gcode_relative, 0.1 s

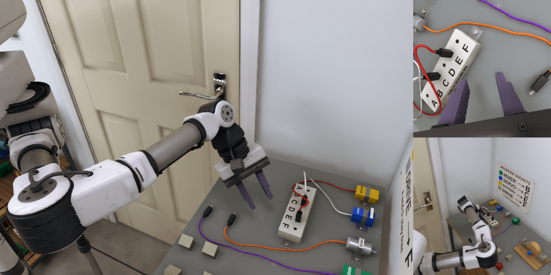R 757 -157 67, 38 -32 -87, -91 -26 -31, 37. Base. Camera 623 -641 608, 4 81 -59, 99 -9 -6

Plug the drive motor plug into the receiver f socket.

G91 G1 X-5.1 Y-0.5 Z-0.9 A3.0 B1.0 C-2.1 S36.8
